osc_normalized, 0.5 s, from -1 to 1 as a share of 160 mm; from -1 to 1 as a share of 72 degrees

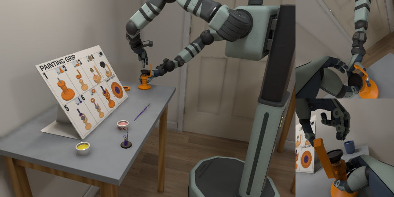R 531 206 842, -26 87 -41, 95 30 4, 25, tips 13 20 105, 18 58 105, 4 57 106, -10 56 101. L 529 208 940, -14 -9 -99, -49 87 -1, 47, tips 14 -9 104, 20 -68 105, 4 -69 106, -9 -36 47. Base. Camera -244 1151 1258, 57 -72 -40, -78 -62 0

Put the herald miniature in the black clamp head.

[0.000, 0.000, 0.000, 0.000, 0.000, 0.000, 0.77, 0.007, -0.005, -0.004, 0.003, 0.007, 0.001, 0.000, 0.000, 0.000, 0.000, 0.000, 0.000, 0.003, 0.000, 0.100, 0.005, 0.004, 0.035, -0.34, -0.006, 0.000, 0.000, 0.000, 0.000, 0.000, 0.006, -0.004, 0.000, 0.005, 0.006, 0.038, 0.000, 0.000, 0.000]
